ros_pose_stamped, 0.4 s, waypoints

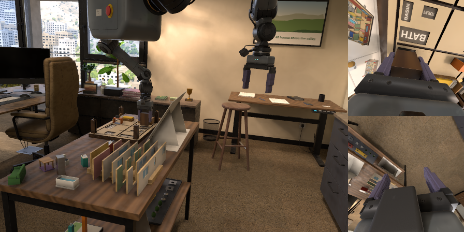R 367 -388 402, 0 0 -100, 0 -100 0, 94. L 382 418 73, 1 0 -100, -59 81 0, 60. Base. Camera -552 -998 544, 62 74 -25, 78 -63 5
right_pose: {position: {x: 0.3667, y: -0.3885, z: 0.4022}, orientation: {x: 1.000, y: 0.000, z: 0.000, w: 0.000}}
right_gripper: {position: 0.0940}
left_pose: {position: {x: 0.3823, y: 0.4180, z: 0.0730}, orientation: {x: -0.312, y: 0.950, z: -0.001, w: 0.003}}
left_gripper: {position: 0.0597}
base: {forward: 0.0000, left: 0.0000, turn_left: 0.000}

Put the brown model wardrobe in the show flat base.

left_pose: {position: {x: 0.3811, y: 0.4172, z: 0.0608}, orientation: {x: -0.312, y: 0.950, z: -0.001, w: 0.003}}
left_gripper: {position: 0.0500}
